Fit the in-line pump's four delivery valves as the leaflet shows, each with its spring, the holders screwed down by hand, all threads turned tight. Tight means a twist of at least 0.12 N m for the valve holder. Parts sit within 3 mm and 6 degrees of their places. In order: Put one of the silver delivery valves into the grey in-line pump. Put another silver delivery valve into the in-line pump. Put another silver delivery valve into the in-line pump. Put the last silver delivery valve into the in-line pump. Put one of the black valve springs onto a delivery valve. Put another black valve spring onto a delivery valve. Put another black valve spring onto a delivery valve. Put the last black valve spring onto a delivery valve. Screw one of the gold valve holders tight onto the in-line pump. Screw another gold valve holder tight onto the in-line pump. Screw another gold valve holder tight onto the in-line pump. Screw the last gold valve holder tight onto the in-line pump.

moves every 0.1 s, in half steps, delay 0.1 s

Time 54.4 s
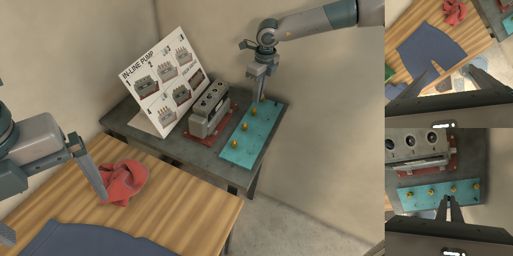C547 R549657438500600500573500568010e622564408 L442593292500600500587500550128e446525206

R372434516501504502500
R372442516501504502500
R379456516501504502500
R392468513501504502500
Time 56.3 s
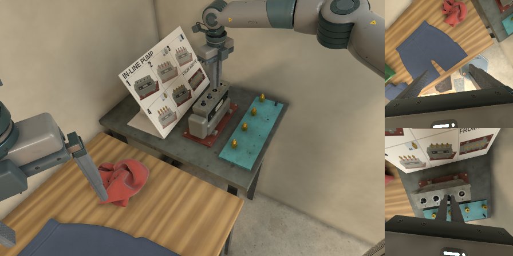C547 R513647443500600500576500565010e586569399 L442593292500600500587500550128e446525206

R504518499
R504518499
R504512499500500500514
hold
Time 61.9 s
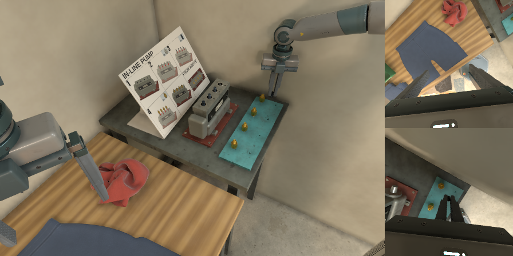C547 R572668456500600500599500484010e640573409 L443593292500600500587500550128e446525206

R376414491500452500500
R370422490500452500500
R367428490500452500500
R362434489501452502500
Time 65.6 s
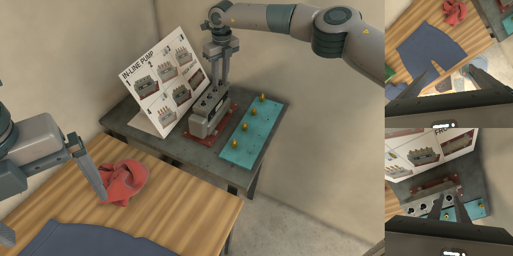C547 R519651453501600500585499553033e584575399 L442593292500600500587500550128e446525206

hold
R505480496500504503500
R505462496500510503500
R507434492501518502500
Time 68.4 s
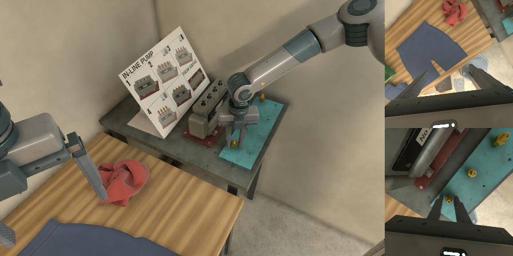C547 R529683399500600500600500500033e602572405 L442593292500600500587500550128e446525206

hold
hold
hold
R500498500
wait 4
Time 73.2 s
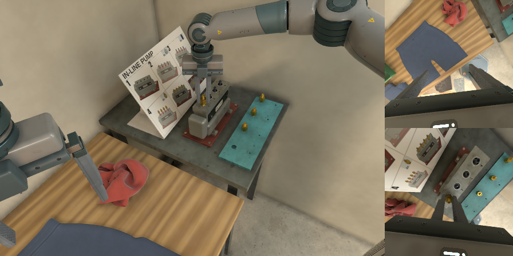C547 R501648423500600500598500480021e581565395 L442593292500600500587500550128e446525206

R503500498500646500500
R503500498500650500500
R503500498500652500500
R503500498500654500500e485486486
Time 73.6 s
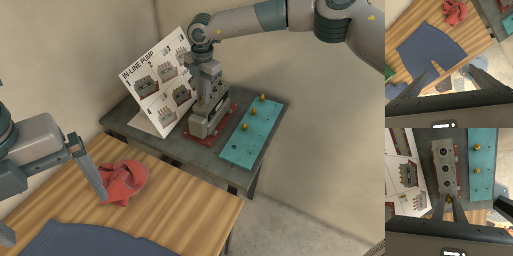C547 R501648423500600500562500422021e580562394 L442593292500600500587500550128e446525206

R503500498498654501500
R503500498500654500500
R503500498500654500500
R503500498500654500500e480484483
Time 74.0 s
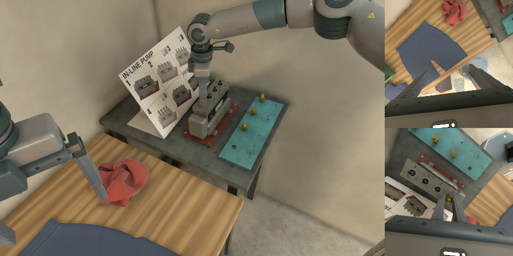C547 R501648423500600500473500404021e578559392 L442593292500600500587500550128e446525206

R503500498498654501500
R503500498500654500500
R503500498500654500500
R503500498500652500500e479484478
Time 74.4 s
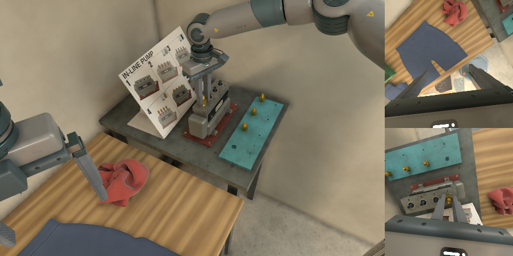C547 R501648423500600500410500457021e576555390 L442593292500600500587500550128e446525206

R503500498500652500500
R503500498500652500500
R503500498500654500500
R503500498500654500500
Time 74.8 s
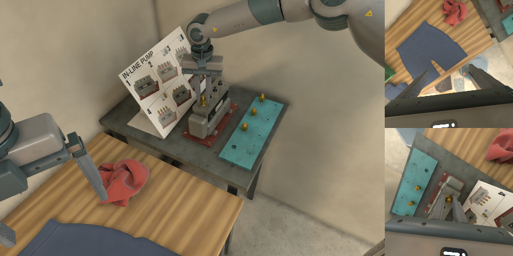C547 R501648423500600500407500538021e573551386 L442593292500600500587500550128e446525206

R503500498500654500500
R503500498500654500500
R503500498500646500500
R503500498500606500500
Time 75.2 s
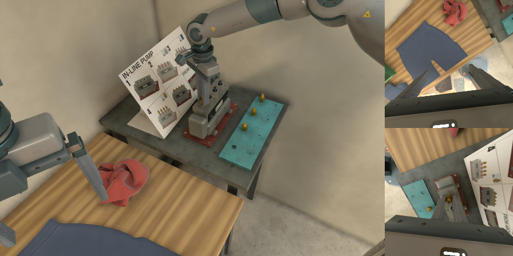C547 R501648423500600500457500590021e571549384 L442593292500600500587500550128e446525206

R503500498500562500510
hold
hold
R503496500
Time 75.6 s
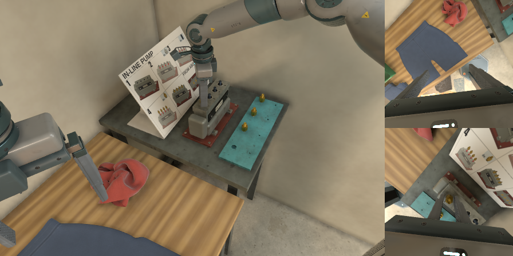C547 R501649423500600500492500600031e570549383 L442593292500600500587500550128e446525206

hold
hold
hold
R503498498500450500500e524536532
R503498498500402500500e544564555
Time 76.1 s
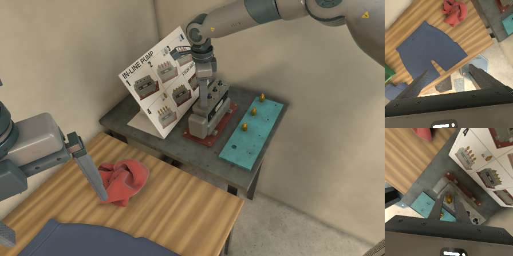C547 R501649423500600500492500600031e571550384 L442593292500600500587500550128e446525206

R503498500501364502500e555584566
R505498504501350502500
R504496505501346502500
R504496502501344502500
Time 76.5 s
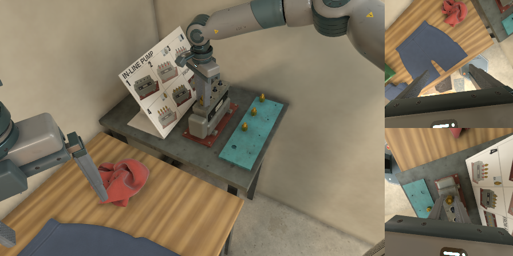C547 R501649423500600500429500570031e579560393 L442593292500600500587500550128e446525206

R502496499500342500500
R503498498500342500500
R503498500500342500500
R506498501500342500500
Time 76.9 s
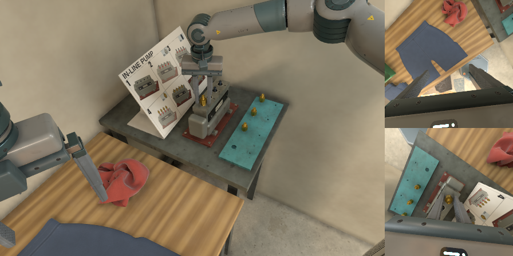C547 R501648423500600500400500491031e580564395 L442593292500600500587500550128e446525206

R504498499500340500500
R503498498500340500500
R502498499500340500500
R502500499500342500500
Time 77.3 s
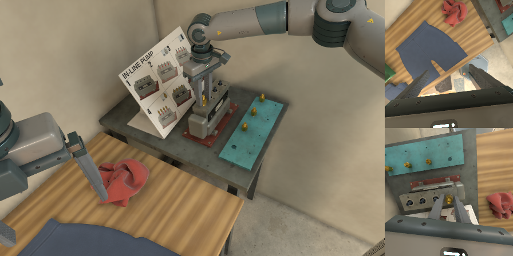C547 R501648423500600500443500418031e581567396 L442593292500600500587500550128e446525206

R504500499500342500500
R504498499498342501500
R504498499498344501500e496514501
R504498499500346500500
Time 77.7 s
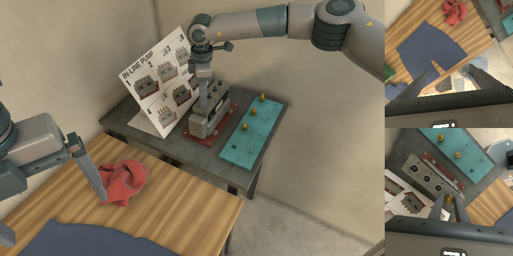C547 R501649423500600500526500403031e582570397 L442593292500600500587500550128e446525206

R502498499500346500500
R503498498500348500500
R502498499500348500500
R504498499500348500500
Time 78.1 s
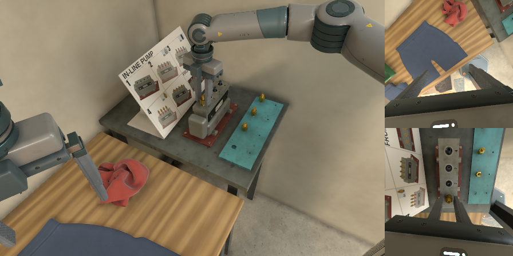C547 R501649423500600500589500455031e583572397 L442593292500600500587500550128e446525206

R503498498500348500500
R504498499500348500500
R502498499500378500500
R502498499500422500469
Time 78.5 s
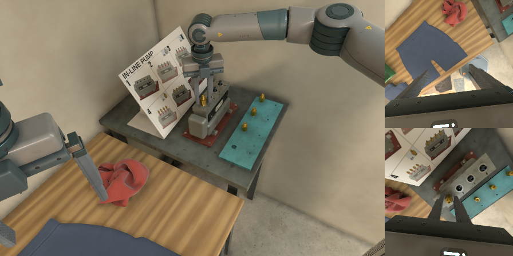C547 R501649423500600500594500535031e583574398 L442593292500600500587500550128e446525206

hold
R503498498
hold
hold
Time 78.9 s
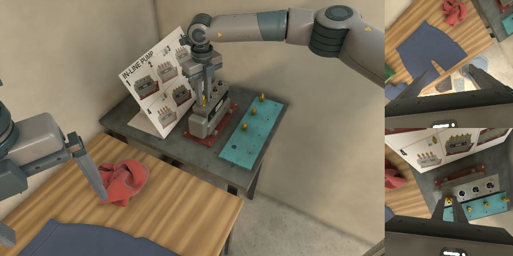C547 R501649423500600500583500556021e583574398 L442593292500600500587500550128e446525206

hold
R503498498500548500500
R503498498500596500500e495490494
R503498498500634500500
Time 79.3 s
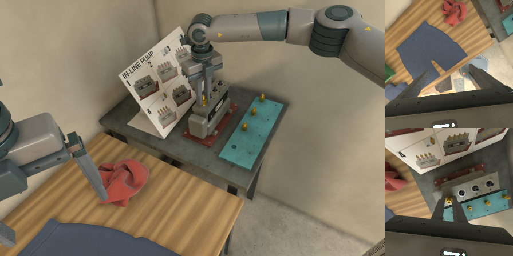C547 R501649423500600500592500539021e583573397 L442593292500600500587500550128e446525206

R503498498500650500500
R503498498500656500500
R503498498500658500500
R503498498500658500500
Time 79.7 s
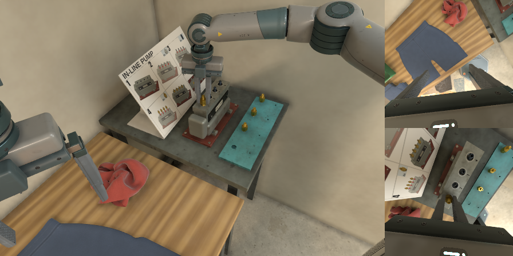C547 R501649423500600500595500468021e582572397 L442593292500600500587500550128e446525206

R503498498500658500500
R503498498500658500500
R503498498500658500500
R503498498500658500500e488484491
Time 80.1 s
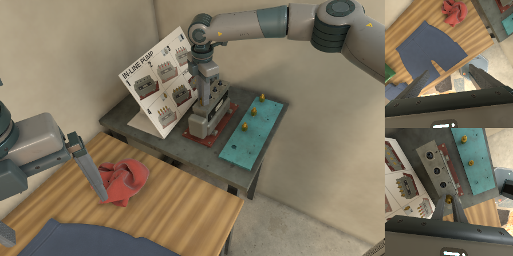C547 R501649423500600500527500404021e582570397 L442593292500600500587500550128e446525206

R503498498500658500500
R502498499500658500500
R502498499500658500500
R502498499500658500500
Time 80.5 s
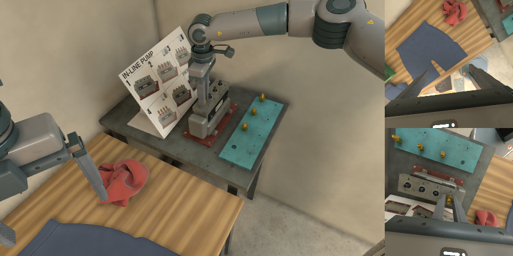C547 R501649423500600500444500417021e581567396 L442593292500600500587500550128e446525206

R502498499500658500500
R502498499500658500500
R502498499500658500500
R502498499500658500500
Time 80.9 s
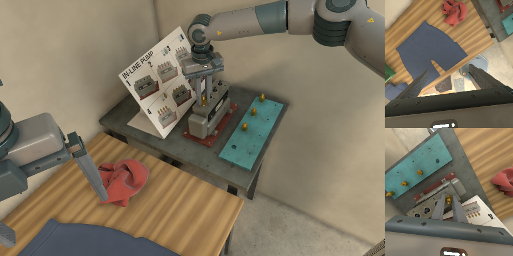C547 R501649423500600500402500478021e581565395 L442593292500600500587500550128e446525206

R503498498500660500500e486484488
R503498498500660500500
R503498498500658500500
R503498498500658500500
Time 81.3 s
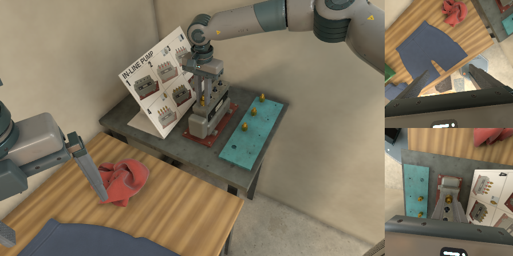C547 R501649423500600500420500561021e580562394 L442593292500600500587500550128e446525206

R503498498500650500500
R503498498500610500500
R503498498500564500510
hold
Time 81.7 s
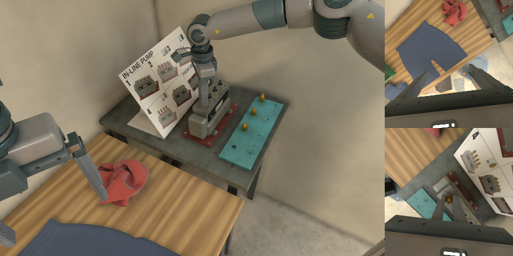C547 R501649423500600500485500599032e578559392 L442593292500600500587500550128e446525206

hold
hold
hold
hold
hold
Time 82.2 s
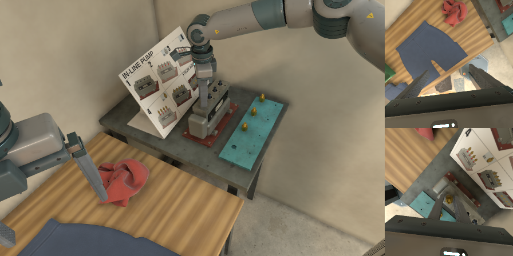C547 R501649423500600500489500599031e578558392 L442593292500600500587500550128e446525206

R504498499500452500500
R504498499500404500500e501516504
R504498499500364500500
R503498500500350500500
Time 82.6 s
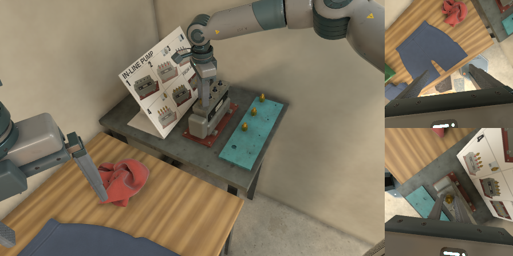C547 R501649423500600500461500592031e578559392 L442593292500600500587500550128e446525206

R502498499500344500500
R502498499500342500500
R503498498500340500500
R504498499498340501500
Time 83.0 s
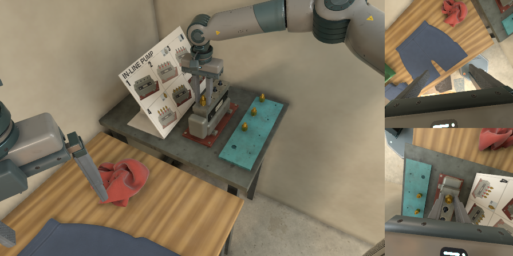C547 R501649423501600500402500521031e580563394 L442593292500600500587500550128e446525206

R504498499498340501500
R504498499498342501500e500518503
R503498500501342502500
R502498499501342502500
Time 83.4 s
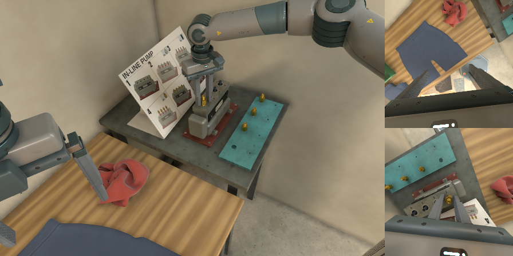C547 R501649423500600500421500438031e581566395 L442593292500600500587500550128e446525206

R502498499501340502500
R503498498500340500500
R504498499500340500500
R504498499500342500500
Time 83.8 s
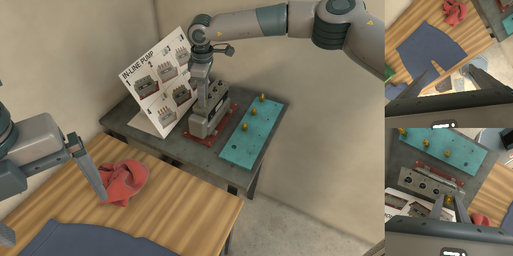C547 R501649423500600500486500401031e582568396 L442593292500600500587500550128e446525206

R504498499500344500500
R504498499500346500500
R503498498500348500500
R502498499500348500500
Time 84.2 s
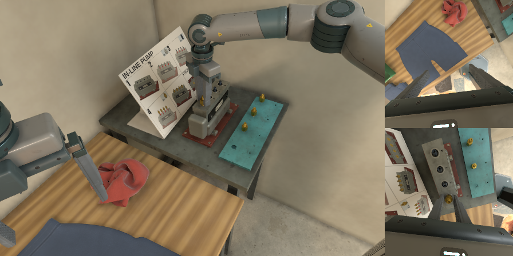C547 R501649423500600500566500424031e582571397 L442593292500600500587500550128e446525206

R502498499500348500500
R504498499500348500500e493508498
R504498499500348500500
R503498498500348500500
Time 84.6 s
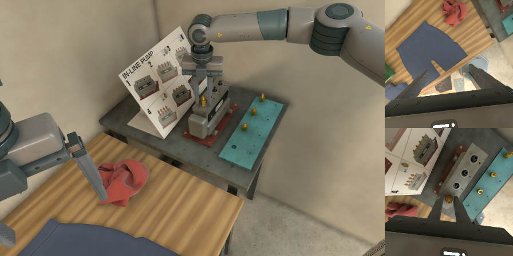C547 R501649423500600500600500508031e583573397 L442593292500600500587500550128e446525206

R503498498500378500500
R502498499500422500469
hold
hold
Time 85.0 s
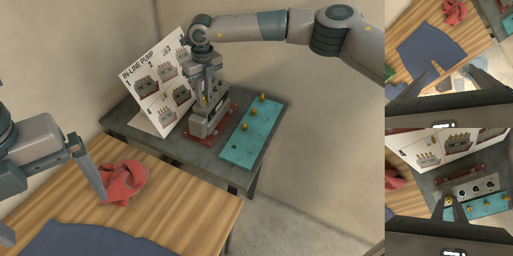C547 R501649423500600500582500557021e583574397 L442593292500600500587500550128e446525206

hold
hold
hold
R503498498501546502500
R503498498501592502500
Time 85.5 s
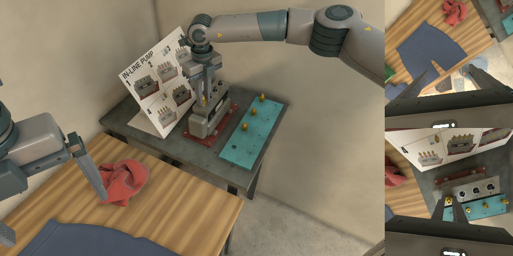C547 R501649423500600500581500558021e583574397 L442593292500600500587500550128e446525206

R503498498500628500500
R503498498500644500500
R503498498500648500500
R503498498500650500500
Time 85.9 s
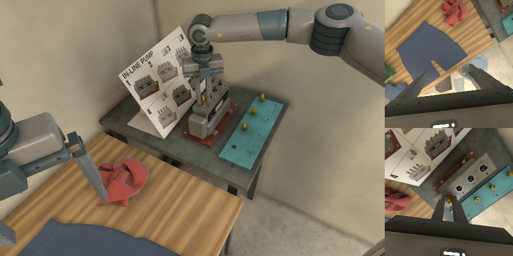C547 R501649423500600500600500495021e583573397 L442593292500600500587500550128e446525206

R503498498500652500500e490488493
R503498498500652500500
R503498498500654500500
R503498498500656500500
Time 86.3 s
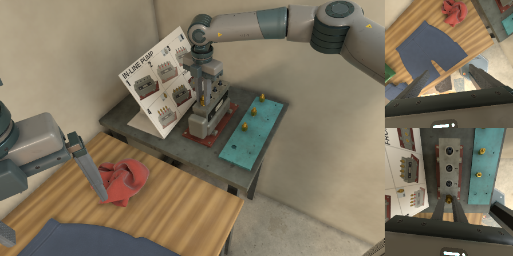C547 R501649423500600500572500430021e582571397 L442593292500600500587500550128e446525206

R503498498500658500500
R503498498500658500500
R503498498500658500500
R503498498500660500500e488488491
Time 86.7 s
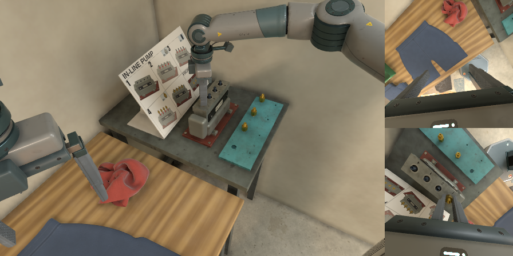C547 R501649423500600500483500401021e582569396 L442593292500600500587500550128e446525206

R503498498500660500500
R503498498500660500500
R503498498500658500500
R503498498500658500500
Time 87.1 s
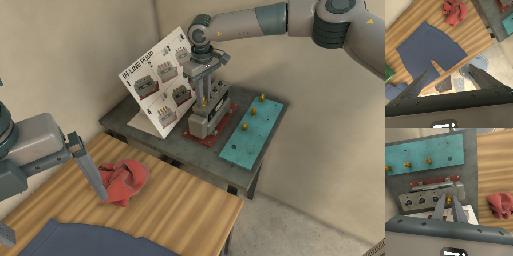C547 R501649423500600500414500449021e581566395 L442593292500600500587500550128e446525206

R503498498500660500500e485480486
R503498498500660500500
R503498498500660500500
R503498498500660500500
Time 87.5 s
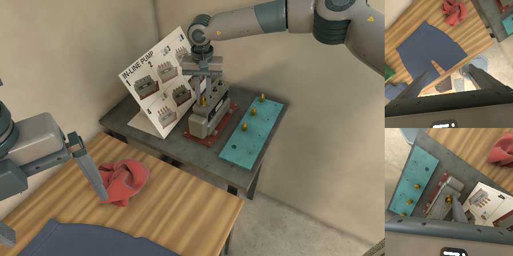C547 R501649423500600500406500534021e580562394 L442593292500600500587500550128e446525206

R503498498500660500500
R503498498500658500500
R503498498500628500500
R503498498500582500510
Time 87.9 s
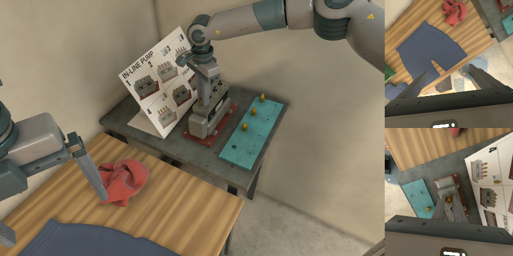C547 R501649423500600500465500593021e578559392 L442593292500600500587500550128e446525206

hold
hold
hold
hold
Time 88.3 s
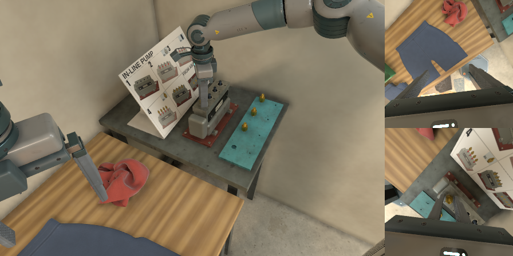C547 R501649423500600500489500599031e578558392 L442593292500600500587500550128e446525206

hold
hold
R503498500500492500500
R503498500500452500500
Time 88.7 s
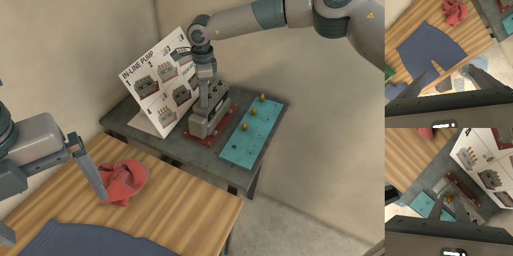C547 R501649423500600500489500599031e578558392 L442593292500600500587500550128e446525206

R503498498500406500500
R504498499500368500500
R504498499500350500500
R503498500500344500500
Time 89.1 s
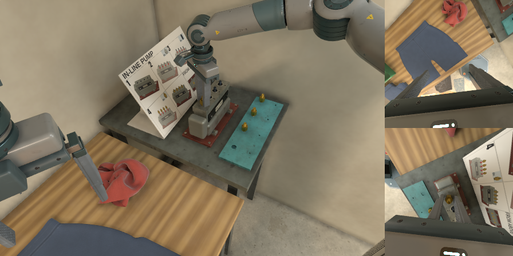C547 R501649423500600500435500576031e579561393 L442593292500600500587500550128e446525206

R503498498500342500500
R503498498500342500500
R503498498500342500500
R504498499500342500500
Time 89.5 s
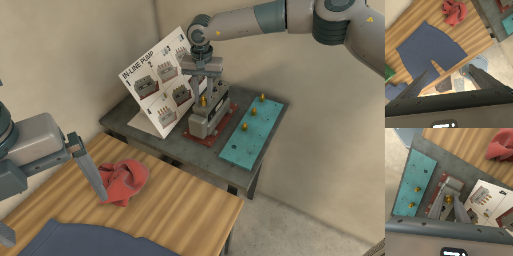C547 R501649423501600500400501499031e580565395 L442593292500600500587500550128e446525206

R503498500498340501500e501518502
R503498500498340501500
R502498499500340500500
R503498498501342502500
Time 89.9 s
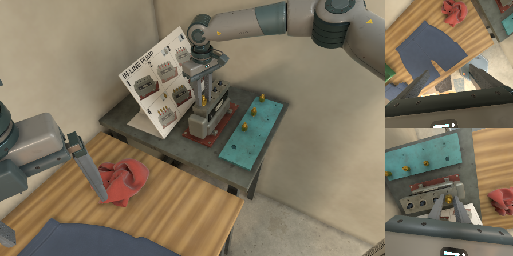C547 R501649423500600500436500423031e581567396 L442593292500600500587500550128e446525206

R503498498500342500500
R504498499500342500500
R504498499500342500500
R504498499500342500500
